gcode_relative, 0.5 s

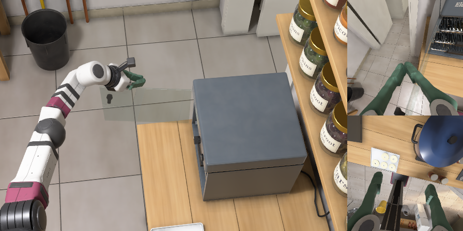R 540 22 419, 0 0 -100, 0 -100 0, 100. L 401 739 218, 69 25 -68, 41 -91 8, 0. Camera 342 -307 1788, 8 50 -86, 99 -13 2

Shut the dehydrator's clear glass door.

T2 G91 G1 X1.7 Y-89.2 Z-14.0 A-16.9 B-3.5 C-3.4 S0.0
